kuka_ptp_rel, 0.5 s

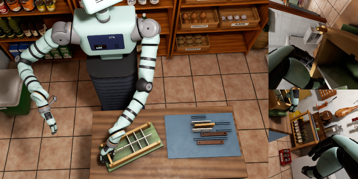R joints 11 62 -15 118 57 -57 17, 475 -321 202, 39 -16 -91, 79 56 24, 24, tips 13 21 105, 18 57 105, 3 57 105. L joints 57 3 -43 41 51 -44 -27, 618 -26 73, 43 19 -88, -38 93 2, 28, tips 13 -19 104, 18 -59 106, 4 -59 105. Torso joints 399. Base. Camera 910 164 1487, -45 -2 -89, 4 100 -4

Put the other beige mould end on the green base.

R: PTP_REL {A1 0.03, A2 -0.03, A3 -0.02, A4 0.07, A5 -0.05, A6 -0.11, A7 0.09}
R: GRIP(23.9)
L: PTP_REL {A1 -5.38, A2 10.41, A3 3.95, A4 24.41, A5 -2.58, A6 -18.24, A7 17.83}
